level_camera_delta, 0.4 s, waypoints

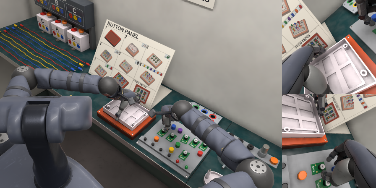R 155 825 740, 0 100 0, -14 0 99, 14, tips 15 27 124, 15 67 125, 6 43 74, -10 40 66, -22 39 60. L -5 823 817, 0 100 0, -63 0 -78, 96, tips 16 23 117, 21 -117 118, 4 -116 120, -13 -116 117, -28 -105 102. Camera 1724, 4 66 75, 100 -6 0

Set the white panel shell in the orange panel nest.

R499499499500500500499t500500500i500500500m500500500r500500500l501499500 L502501502500500490500t497493502i499511504m500506501r501504501l500499500
